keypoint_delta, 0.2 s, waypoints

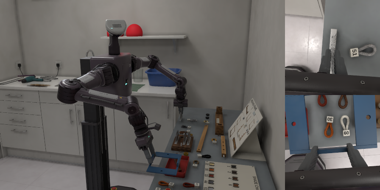R 33 619 1164, 33 94 -9, -26 0 -96, 59. L 304 695 2068, 9 94 33, 96 0 -26, 7. Base. Camera 768, -1 25 97, 100 2 0

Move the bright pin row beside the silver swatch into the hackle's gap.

R500499500496500490501500510 L499464501493501501507500497 B500500500
